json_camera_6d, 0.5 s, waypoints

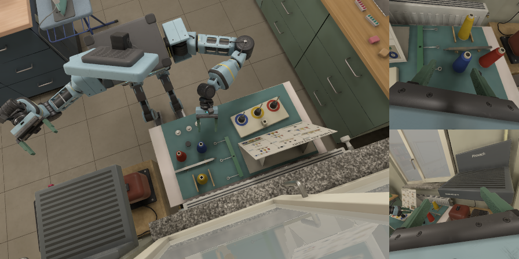R -618 48 893, 75 63 -18, -66 74 -15, 110. L 68 -1 1161, 5 91 42, -100 3 7, 76. Base. Camera 2037, -7 -29 -95
{"right": {"position": [-0.618, 0.048, 0.893], "rotation": [-0.039, -0.233, -0.972, -0.658, 0.738, -0.151], "gripper": 0.110}, "left": {"position": [0.068, -0.001, 1.161], "rotation": [-0.048, 0.424, -0.904, -0.997, 0.029, 0.067], "gripper": 0.076}, "base": [0.000, 0.000, 0.000]}

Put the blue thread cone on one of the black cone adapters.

{"right": {"position": [-0.617, 0.047, 0.894], "rotation": [-0.040, -0.232, -0.972, -0.657, 0.739, -0.150], "gripper": 0.110}, "left": {"position": [0.035, 0.013, 1.190], "rotation": [-0.056, 0.425, -0.903, -0.997, 0.018, 0.070], "gripper": 0.076}, "base": [0.000, 0.000, 0.000]}
